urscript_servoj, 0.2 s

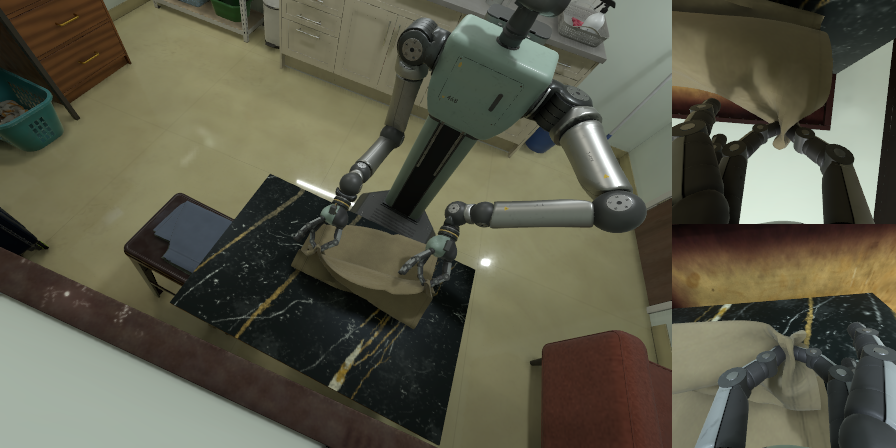R joints 0 -7 1 103 -4 -36 83, 677 -178 841, 92 9 -39, 10 -99 0, 1, tips 0 -6 143, 23 78 145, 0 13 144, -23 78 145. L joints 93 34 -133 118 -5 -80 42, 617 158 901, 92 8 -39, -9 100 0, 0, tips 0 9 143, 23 -78 145, 0 -8 146, -23 -77 145. Torso joints 713. Base. Camera 1077 -34 1709, -50 -14 -85, -50 85 15
servoj([0.0076, -0.1236, 0.0203, 1.7911, -0.0785, -0.6345, 1.4538]) # right
rq_move(254) # right
set_thumb([0.000, -0.006, 0.143]) # right
set_index([0.023, 0.078, 0.145]) # right
set_middle([0.000, 0.013, 0.144]) # right
set_ring([-0.023, 0.078, 0.145]) # right
servoj([1.6265, 0.5989, -2.3287, 2.0624, -0.0844, -1.3994, 0.7244]) # left
rq_move(255) # left
set_thumb([0.000, 0.009, 0.143]) # left
set_index([0.023, -0.078, 0.145]) # left
set_middle([0.000, -0.008, 0.146]) # left
set_ring([-0.023, -0.077, 0.145]) # left
set_torso([0.713])
set_base([0.000, 0.000, 0.0000])

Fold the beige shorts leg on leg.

servoj([-0.0333, -0.1231, 0.0247, 1.8088, -0.0914, -0.5876, 1.4576]) # right
rq_move(255) # right
set_thumb([0.000, 0.019, 0.127]) # right
set_middle([0.000, -0.023, 0.122]) # right
servoj([1.6444, 0.5335, -2.4199, 2.0863, -0.0426, -1.4768, 0.7851]) # left
set_thumb([0.000, -0.017, 0.128]) # left
set_middle([0.000, 0.031, 0.117]) # left
set_ring([-0.023, -0.078, 0.145]) # left
